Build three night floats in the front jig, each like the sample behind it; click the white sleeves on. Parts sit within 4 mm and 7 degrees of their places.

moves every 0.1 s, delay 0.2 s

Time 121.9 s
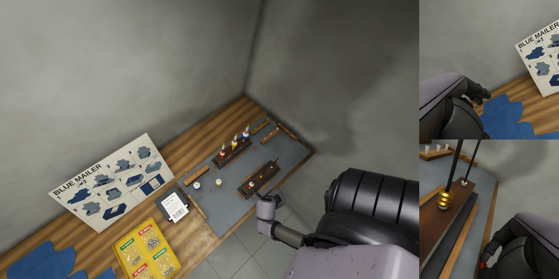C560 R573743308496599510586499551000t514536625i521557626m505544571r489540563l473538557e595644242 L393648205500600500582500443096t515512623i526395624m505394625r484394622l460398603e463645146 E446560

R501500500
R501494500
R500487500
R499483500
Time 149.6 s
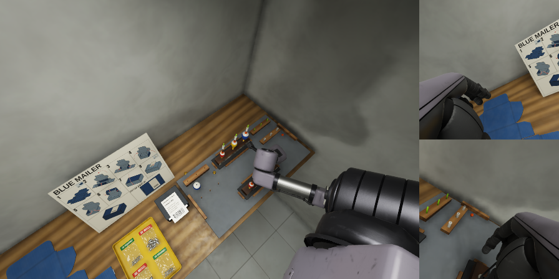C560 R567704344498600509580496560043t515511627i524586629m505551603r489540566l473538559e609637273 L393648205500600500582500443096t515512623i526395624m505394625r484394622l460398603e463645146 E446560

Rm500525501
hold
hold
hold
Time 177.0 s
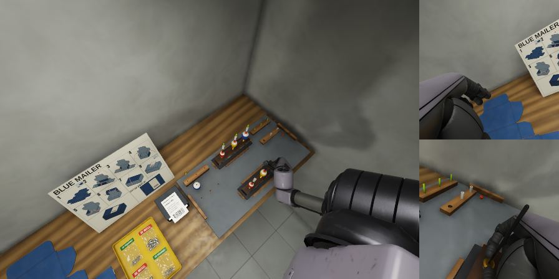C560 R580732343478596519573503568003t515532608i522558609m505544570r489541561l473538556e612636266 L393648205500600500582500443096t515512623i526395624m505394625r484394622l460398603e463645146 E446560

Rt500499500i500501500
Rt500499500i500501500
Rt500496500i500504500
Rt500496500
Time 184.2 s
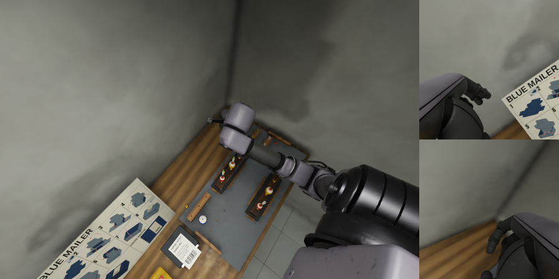C560 R511660353483598487506514599013t516527609i523566610m505544574r489540566l473538560e583643297 L393647206500600500582500443096t515512623i526395624m505394625r484394622l460398603e463644148 E446560

R488502500499483498500
R487503499499484498500
R488504499499484498500
R488505500499484499500
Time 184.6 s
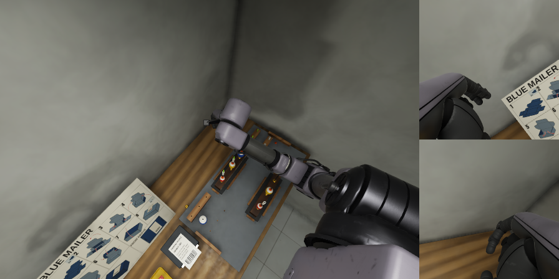C560 R505660352491598482483516597013t516527609i523566610m505544574r489540566l473538560e579643299 L393647206500600500582500443096t515512623i526395624m505394625r484394622l460398603e463644148 E446560

R489506500499484499500
R489507500499484499500
R488508500499484499500
R488509500499484499500
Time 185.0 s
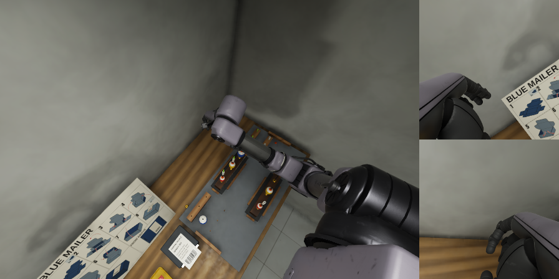C560 R501663352498598479460518590013t516527609i523566610m505544574r489540566l473538560e575644300 L393647206500600500582500443096t515512623i526395624m505394625r484394622l460398603e463644148 E446560

R489510500499484499500
R489511500499484499500
R489512501499483499500
R489514500499483500500
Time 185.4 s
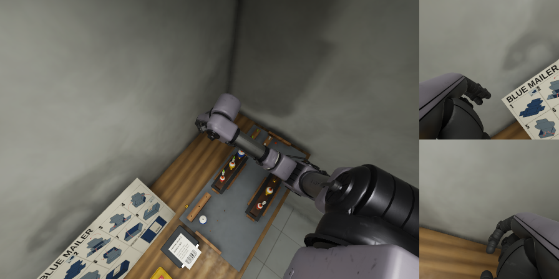C560 R495667352506597478438521576013t516527609i523566610m505544574r489540566l473538560e570644301 L393647206500600500582500443096t515512623i526395624m505394625r484394622l460398603e463644148 E446560

R489515500499484500500
R489517499498484501500
R489518499499484501500
R491519499499484501500
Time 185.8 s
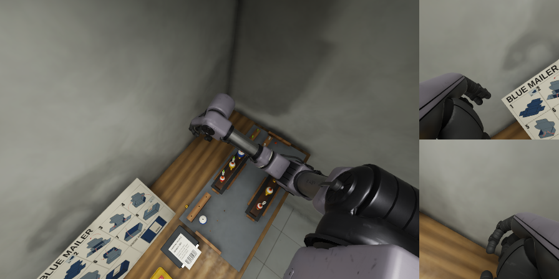C560 R491672352512597478423523560013t516527609i523566610m505544574r489540566l473538560e566645301 L393647206500600500582500443096t515512623i526395624m505394625r484394622l460398603e463644148 E446560

R490521497499484501500
R490523497499484501500
R491526496499484501500
R491527494499484501500
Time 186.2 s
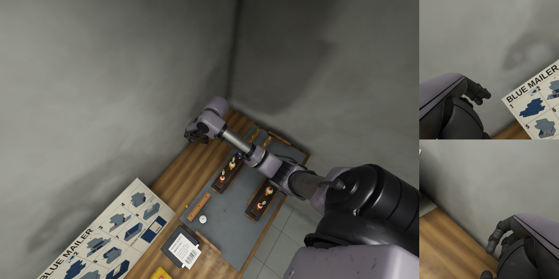C560 R487681351516597480411523539013t516527609i523566610m505544574r489540566l473538560e561645301 L393647206500600500582500443096t515512623i526395624m505394625r484394622l460398603e463644148 E446560

R492529492499484501500
R492530490499484502500
R493532488499484502500
R493532485499484501500
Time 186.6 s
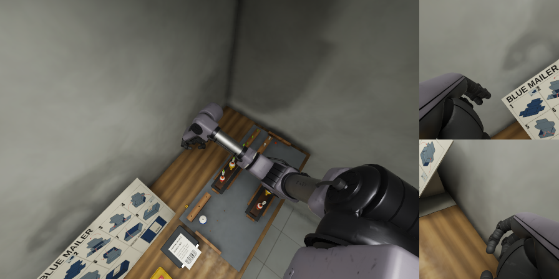C560 R483692349519596482404522516013t516527609i523566610m505544574r489540566l473538560e554646299 L393647206500600500582500443096t515512623i526395624m505394625r484394622l460398603e463644148 E446560

R493532482500484501500
R494532479500484502500
R496532477499483501500
R496530475499483501500
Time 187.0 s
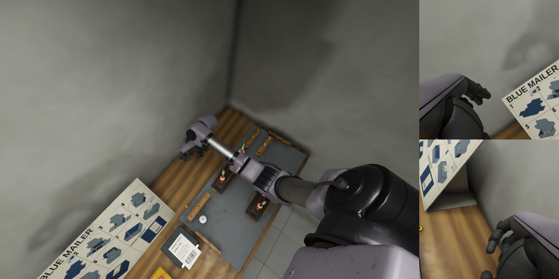C560 R480706343521597485402520492013t516527609i523566610m505544574r489540566l473538560e548647296 L393647206500600500582500443096t515512623i526395624m505394625r484394622l460398603e463644148 E446560

R495528473499484502500
R496528470499484502500
R496524471499485502500
R497514481499491501500
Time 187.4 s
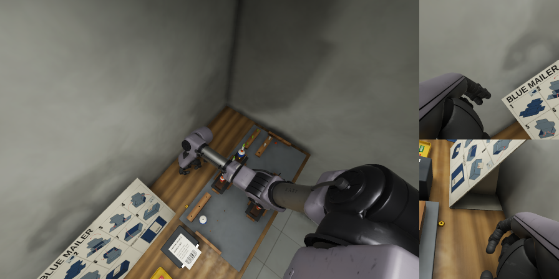C560 R479721330522597490408517465013t516527609i523566610m505544574r489540566l473538560e540648290 L393647206500600500582500443096t515512623i526395624m505394625r484394622l460398603e463644148 E446560

R499505494
R500500501
hold
R500501497500498501500
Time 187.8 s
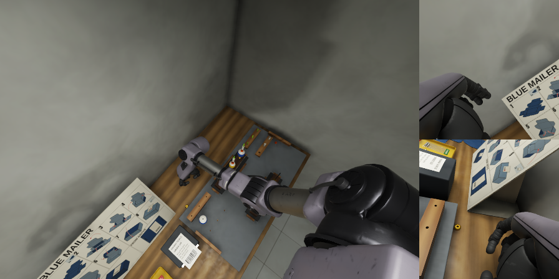C560 R478727324522597491412516454013t516527609i523566610m505544574r489540566l473538560e538648288 L393647206500600500582500443096t515512623i526395624m505394625r484394622l460398603e463644148 E446560

R498509486499493502500
R496517472498488502500
R493519464498485503500
R493518463498484504500
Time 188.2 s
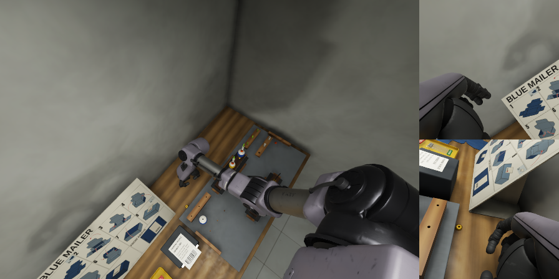C560 R477729320521597492416514448013t516527609i523566610m505544574r489540566l473538560e536648285 L393647206500600500582500443096t515512623i526395624m505394625r484394622l460398603e463644148 E446560

R493515466498485505500
R494512470498488505500
R495510476498491504500
R496509482498494503500
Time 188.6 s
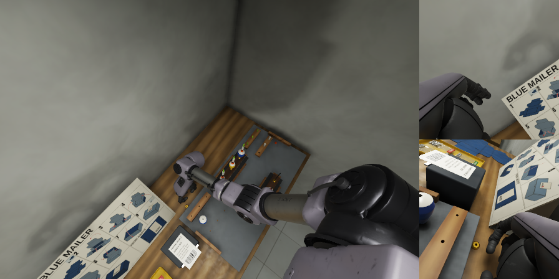C560 R474736305517598493428507430013t516527609i523566610m505544574r489540566l473538560e531648279 L393647206500600500582500443096t515512623i526395624m505394625r484394622l460398603e463644148 E446560

R497504491
hold
hold
hold
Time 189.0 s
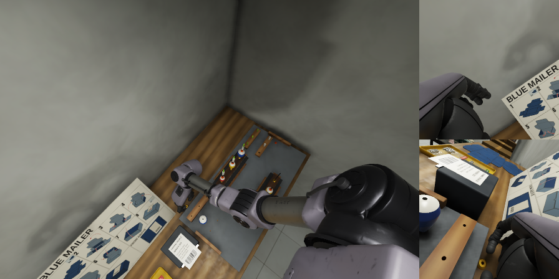C560 R473739299514599492434503425013t516527609i523566610m505544574r489540566l473538560e530648278 L393647206500600500582500443096t515512623i526395624m505394625r484394622l460398603e463644148 E446560

R498503498
R496507496
R496510496
R498513498
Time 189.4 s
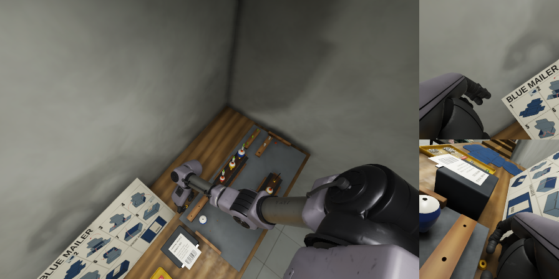C560 R473740298514599492433503425013t516527609i523566610m505544574r489540566l473538560e529648278 L393647206500600500582500443096t515512623i526395624m505394625r484394622l460398603e463644148 E446560

R499514500
R500512500
R500507500
hold
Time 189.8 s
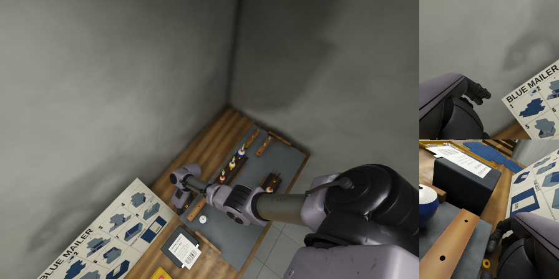C560 R472745297514599492433503425013t516527609i523566610m505544574r489540566l473538560e524645281 L393647206500600500582500443096t515512623i526395624m505394625r484394622l460398603e463644148 E446560

hold
Rt500502500i500499501
Rt500505500i500496501
hold
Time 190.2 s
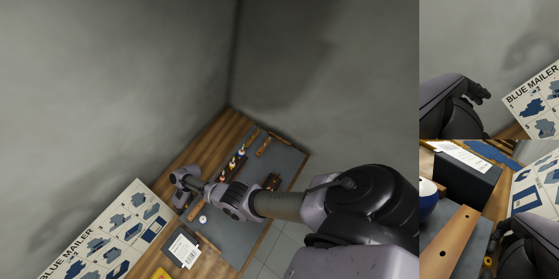C560 R471746297514599492434503425013t516527608i523566609m505544574r489540566l473538560e522644283 L393647206500600500582500443096t515512623i526395624m505394625r484394622l460398603e463644148 E446560

Ri500496501
Ri500496501
Rt499502500i499496500
Ri499496500
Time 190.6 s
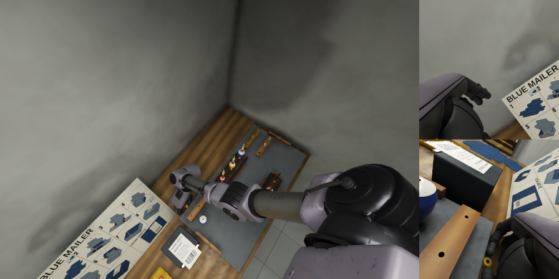C560 R471746297513599492433503425006t516531608i522561609m505544574r489540566l473538560e522644283 L393647206500600500582500443096t515512623i526395624m505394625r484394622l460398603e463644148 E446560

Rt500499500i500500501
Rt500500499i500499500m500500499r500500499l500500499
Rm500500497r500500498l500500498
Rt500502500i500498500r500500497l500500497
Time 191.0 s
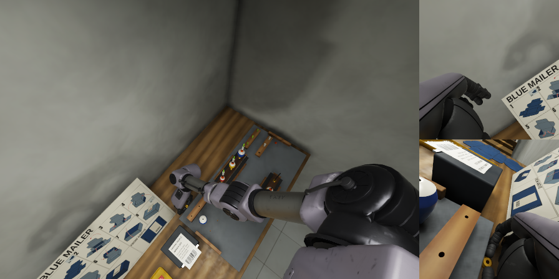C560 R471746297513599492433503425005t516531608i522559609m505544574r489540566l473538560e522644283 L393647206500600500582500443096t515512623i526395624m505394625r484394622l460398603e463644148 E446560

Rm500500497
Rm500500498r500501498l500501498
Rm500500498
hold
Rr500500499
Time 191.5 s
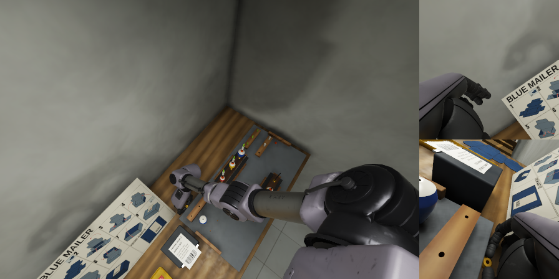C560 R471746297513599492433503425004t516532608i522559609m505544570r489541562l473538556e522644283 L393647206500600500582500443096t515512623i526395624m505394625r484394622l460398603e463644148 E446560

R501498501
R501495501
R500490500t501503499i500498499
R500486500i500497499
R500484500
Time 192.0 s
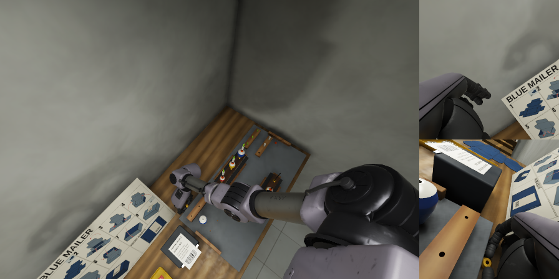C560 R471745297514599492433503425004t515532608i522558610m505544569r489541561l473538556e523644282 L393647206500600500582500443096t515512623i526395624m505394625r484394622l460398603e463644148 E446560

R500485500
R499490500
hold
hold
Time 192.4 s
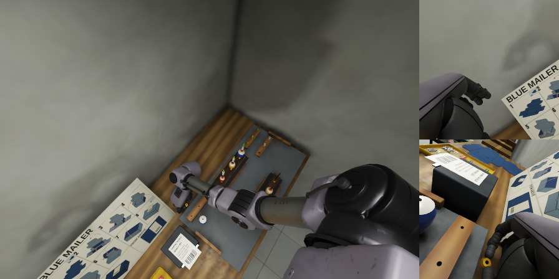C560 R471739297514599492433503425004t516532608i522558610m505544569r489541561l473538556e529648277 L393647206500600500582500443096t515512623i526395624m505394625r484394622l460398603e463644148 E446560

hold
R501486500500499500500
R503471501
R507459502500498500500
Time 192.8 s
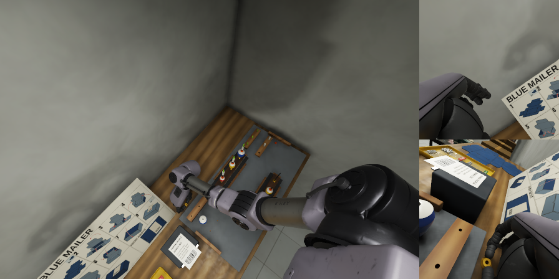C560 R471738297514599492434503425004t516532608i522558610m505544569r489541561l473538556e529648277 L393647206500600500582500443096t515512623i526395624m505394625r484394622l460398603e463644148 E446560

R513452503500497500500
R522452505500497500500
R531456507499496499500
R539463509499495499500
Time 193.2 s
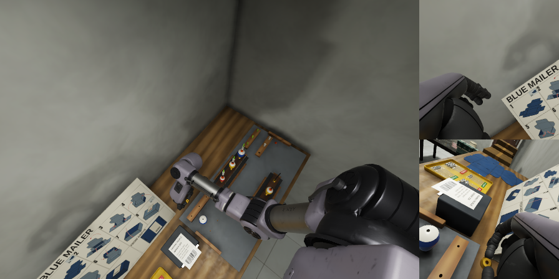C560 R475719299513599494436503423004t516532608i522558610m505544569r489541561l473538556e537651271 L393647206500600500582500443096t515512623i526395624m505394625r484394622l460398603e463644148 E446560

R545469511499494499500
R550477511499494499500
R551482512499494499500
R553486513499493499500
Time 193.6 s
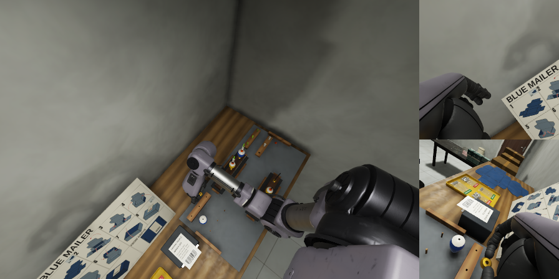C560 R492704303514599495442504419004t516532608i522558610m505544569r489541561l473538556e553653273 L393647206500600500582500443096t515512623i526395624m505394625r484394622l460398603e463644147 E446560

R554489514499493500500
R553493513499493500500
R553495513499493500500
R555496513499493500500
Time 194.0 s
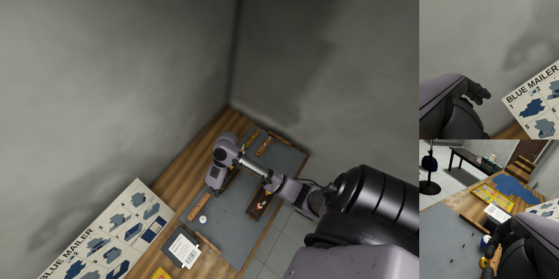C560 R514699309514599496450504414003t516532608i522557610m505544569r489541561l473538556e577649284 L393647206500600500582500443096t515512623i526395624m505394625r484394622l460398603e463644147 E446560

R555497513499494499500
R554499513500494500500
R554500513500493500500
R555501513499493500500
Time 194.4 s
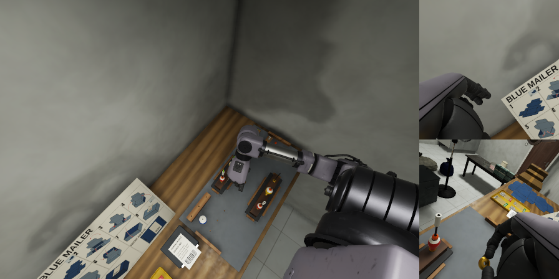C560 R537697314515599497459503409003t516532608i522557610m505544569r489541561l473538556e601633298 L393647206500600500582500443096t515512623i526395624m505394625r484394622l460398603e463644147 E446560

R554502513499494500500
R553503513500494500500
R550505513500493500500
R542508511500494500500
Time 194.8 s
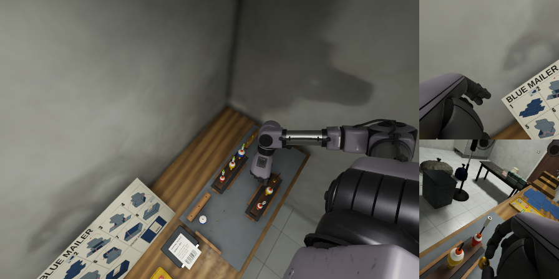C560 R563698321516599498469503405003t516532608i522557610m505544569r489541561l473538556e617601317 L393647206500600500582500443096t515512623i526395624m505394625r484394622l460398603e463644147 E446560

R529509507500496500500
R515506502
hold
R500500500
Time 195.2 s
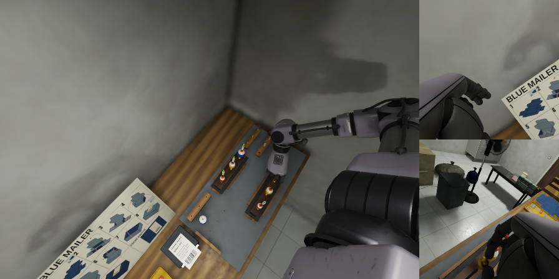C560 R576701324515599499475503403003t516532608i522557610m505544569r489541561l473538556e617594320 L393647206500600500582500443096t515512623i526395624m505394625r484394622l460398603e463644148 E446560

hold
R499500501
R494500504500503500500t500501500
R488502508500507501500
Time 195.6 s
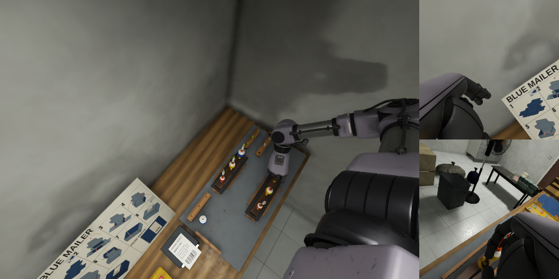C560 R576701325516599499475503403003t516532608i522557610m505544569r489541561l473538556e617594320 L393647206500600500582500443096t515512623i526395624m505394625r484394622l460398603e463644148 E446560

R481516514501511502500m500500501r500500501
R476532518501514503500
R474542515501514503500l500500501
R477547515501512502500
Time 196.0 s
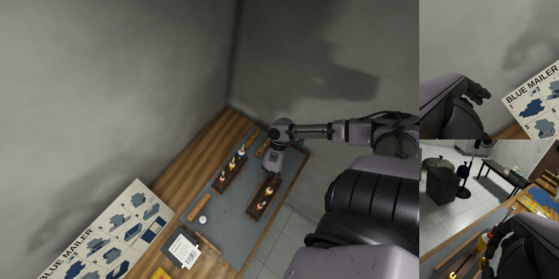C560 R569708330513599497461503408003t516532609i522557609m505544570r489541562l473538556e615610312 L393647206500600500582500443096t515512623i526395624m505394625r484394622l460398603e463644148 E446560

R482551512501510502500
R487551507502509502500
R494543503502506501500
R498534501501504500500r500500501
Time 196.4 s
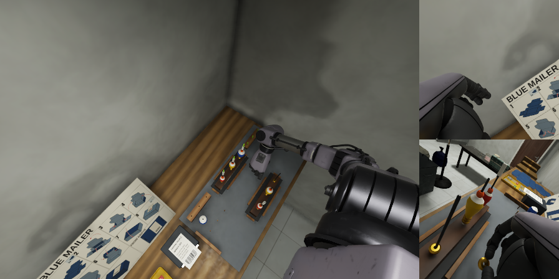C560 R561726335509600496447501415003t516532609i522557609m505544570r489541562l473538557e602629305 L393647206500600500582500443096t515512623i526395624m505394625r484394622l460398603e463644148 E446560

R499524501
R500514500
R501508500
R501506500i500499500
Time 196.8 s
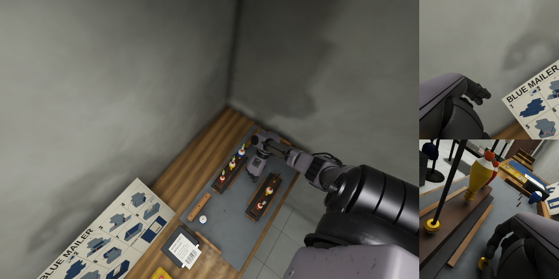C560 R560739335508600496443501418003t516532609i522557609m505544570r489541563l473539557e588638303 L393647206500600500582500443096t515512623i526395624m505394625r484394622l460398603e463644148 E446560

R500503500t500501500i500499500
Rt500499501i500499500
Ri500500499
Rt500498500i500501499
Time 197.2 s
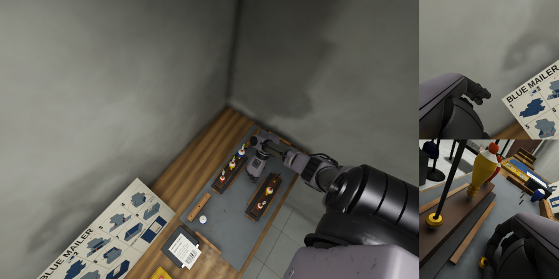C560 R560741335508600496443502418003t516533608i522557610m505544570r489541563l473539557e585639303 L393647206500600500582500443096t515512623i526395624m505394625r484394622l460398603e463644148 E446560

Rt500498500i500502500
Rt500496500i500504500
Rt500494500i501508500m500500501r500500501l500500501
Rt500496500m500500503r500499502l500499502
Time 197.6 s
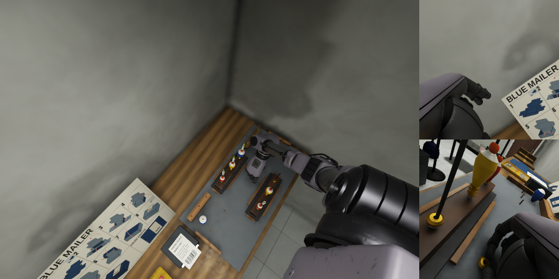C560 R560741335508600497443502418006t516531608i522559609m505544570r489541563l473539557e585639303 L393647206500600500582500443096t515512623i526395624m505394625r484394622l460398603e463644148 E446560

hold
Rm500500503r500499502l500499502
Rt500501500r500500501
hold
hold
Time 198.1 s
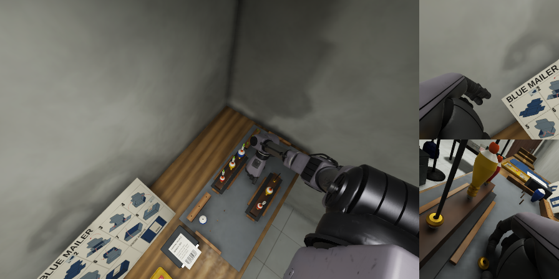C560 R560741335508600497443502418014t516526608i523566609m505543574r489540565l473537559e585639303 L393647206500600500582500443096t515512623i526395624m505394625r484394622l460398603e463644148 E446560

R503502499
R506503499t500501500i500499500
R504503499t500504500i500496500
R502502499
Ri499496501
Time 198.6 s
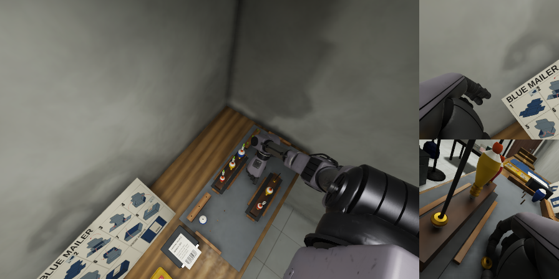C560 R561742335508600497443502418012t515528608i523566609m505544574r489540566l473537559e585639303 L393647206500600500582500443096t515512623i526395624m505394625r484394622l460398603e463644148 E446560

Ri500496501
Rt500502501i500496501
Rt500503500i500496500
Rt500503500i500496500
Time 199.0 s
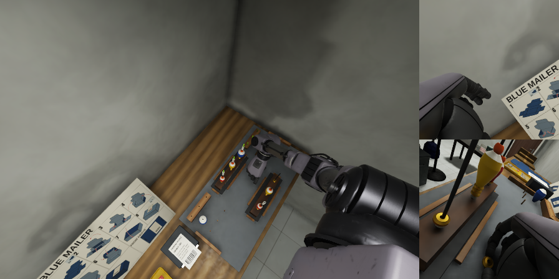C560 R561742335508600497443502418006t515531608i522560609m505544574r489540566l473537559e585639303 L393647206500600500582500443096t515512623i526395624m505394625r484394622l460398603e463644148 E446560

Rt500504500i500495500
Rt500501500i500499500m500500499l500500499
Rm500500497r500500498l500501498
Ri500500499r500500497l500500498
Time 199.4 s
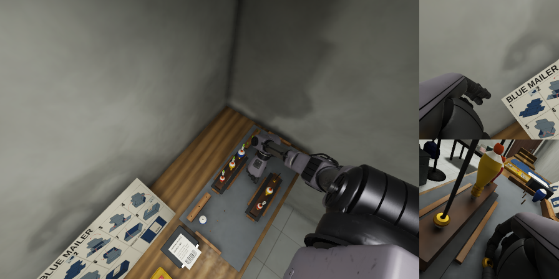C560 R561742335508600497443502418004t515532608i522557609m505544574r489540566l473537559e585639303 L393647206500600500582500443096t515512623i526395624m505394625r484394622l460398603e463644148 E446560

Rm500500497l500500498
hold
Rm500500498r500501498l500501498
R500501499
R500496499
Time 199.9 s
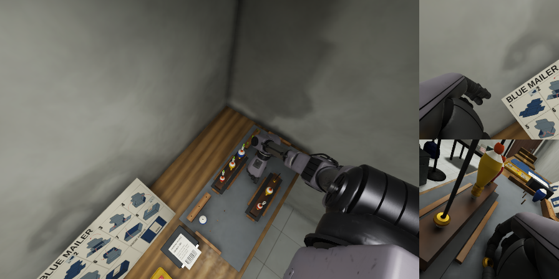C560 R562742335508600497443502418004t515532608i522558609m505544570r489540563l473538556e585639303 L393647206500600500582500443096t515512623i526395624m505394625r484394622l460398603e463644148 E446560

R500492499
R502490503501502499500t501502499i500498500
R503490508502505497500
R505490511503508494500
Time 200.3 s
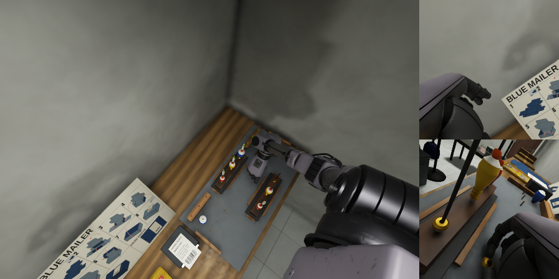C560 R562739335509600497442503418004t515532608i522558609m505544569r489541561l473539555e589638302 L393647206500600500582500443096t515512623i526395624m505394625r484394622l460398603e463644148 E446560

R505491512503511493500i500497499
R506491513503512492500
R506492513503513492500
R505492512503513492500
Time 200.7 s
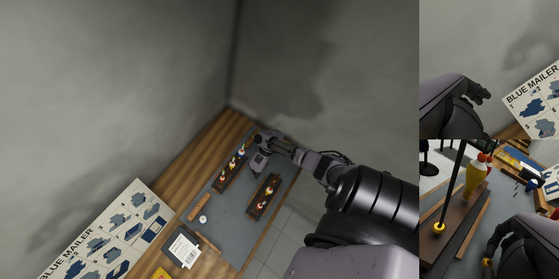C560 R564735341519598500432513428004t516532608i522557609m505544569r489541561l473539555e594635303 L393647206500600500582500443096t515512623i526395624m505394625r484394622l460398603e463644148 E446560

R505492512504514492500
R504492511504514492500
R504492510503514492500
R503493509503514493500
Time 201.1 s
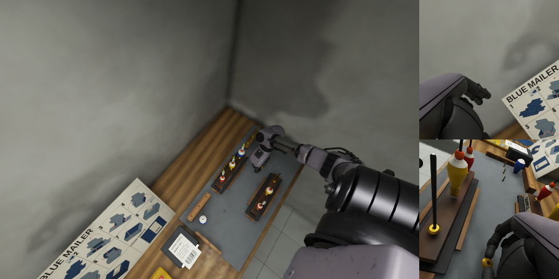C560 R567732345529596500422524442004t516532608i522557609m505544569r489541561l473539555e597633304 L393647206500600500582500443096t515512623i526395624m505394625r484394622l460398603e463644148 E446560

R502493508504514493500
R501493507504514493500
R500493506504514494500
R500492505503515494500
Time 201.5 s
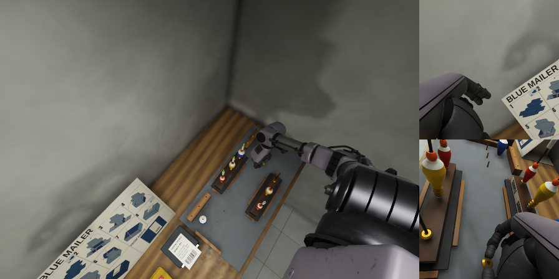C560 R568728349540591497414537464004t516532608i522557609m505544569r489541561l473539555e601630304 L393647206500600500582500443096t515512623i526395624m505394625r484394622l460398603e463644148 E446560

R500493503503515494500
R498493502504515495500
R498493500504515495500
R498493500503515495500
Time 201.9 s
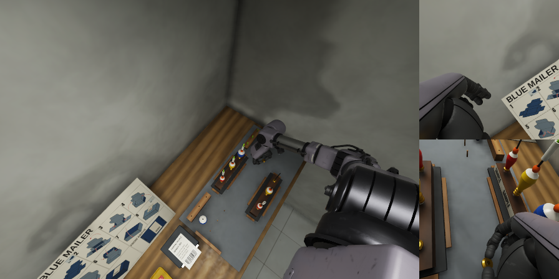C560 R568725351546588492412545483004t516532608i522557609m505544569r489541561l473539555e603629304 L393647206500600500582500443096t515512623i526395624m505394625r484394622l460398603e463644148 E446560

R497494499503515495500
R496494496504515496500
R496494494504515496500
R497494493504515496500
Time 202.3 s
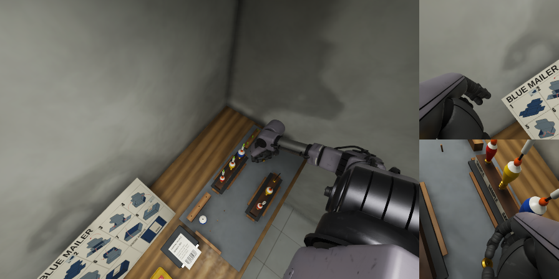C560 R567722350550585486414551505004t516532608i522557609m505544569r489541561l473539555e605628303 L393647206500600500582500443096t515512623i526395624m505394625r484394622l460398603e463644148 E446560

R496494491504515496500
R495494489503516496500
R495494488504516497500
R496494487504515497500
